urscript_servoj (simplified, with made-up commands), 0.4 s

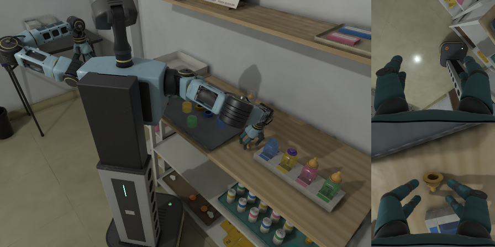R joints 81 139 -113 114 97 -55 25, 150 -542 39, 17 12 -98, 57 -82 0, 52, tips 19 -34 131, 19 34 131, -19 34 131, -19 -34 131. L joints 21 107 -2 128 -65 95 -54, 328 341 289, 0 0 -100, 0 -100 0, 112, tips 19 66 131, 19 -66 131, -19 -66 131, -19 66 131. Torso joints 720. Base. Camera -808 -388 893, 77 13 -62, 17 -99 0
right: servoj([1.4181, 2.4189, -1.9792, 1.9970, 1.6852, -0.9614, 0.4325])
right: rq_move(136)
right: set_thumb([0.019, -0.034, 0.131])
right: set_index([0.019, 0.034, 0.131])
right: set_middle([-0.019, 0.034, 0.131])
right: set_ring([-0.019, -0.034, 0.131])
left: servoj([0.3600, 1.8620, -0.0289, 2.2389, -1.1414, 1.6605, -0.9408])
left: rq_move(0)
left: set_thumb([0.019, 0.066, 0.131])
left: set_index([0.019, -0.066, 0.131])
left: set_middle([-0.019, -0.066, 0.131])
left: set_ring([-0.019, 0.066, 0.131])
set_torso([0.720])
set_base([0.000, 0.000, 0.0000])

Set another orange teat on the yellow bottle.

right: servoj([1.4312, 2.3871, -2.0423, 1.9670, 1.6659, -0.9087, 0.4308])
left: servoj([0.3585, 1.8623, -0.0277, 2.2391, -1.1416, 1.6603, -0.9404])
set_base([0.000, 0.000, 0.0001])
